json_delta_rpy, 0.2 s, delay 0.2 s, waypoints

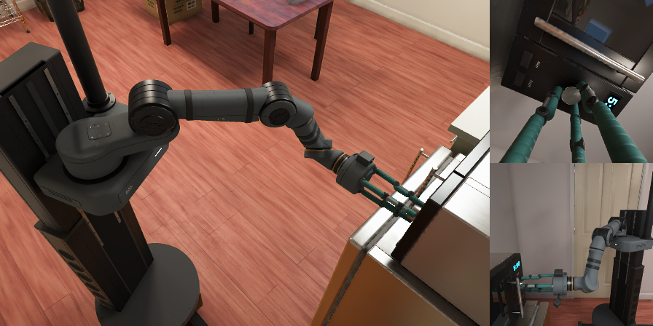R 801 242 1007, 93 -37 0, 35 87 35, 40. Base. Camera 614 -391 1798, -25 59 -77, 92 39 0

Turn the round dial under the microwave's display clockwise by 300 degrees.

{"arm": {"position": {"x": -25.5, "y": 10.1, "z": 2.1}, "rotation": {"roll": -0.2, "pitch": 0.2, "yaw": 0.3}, "grip": 0.68}, "base": {"forward": 0.6, "left": -0.2, "turn_left": 0.0}}
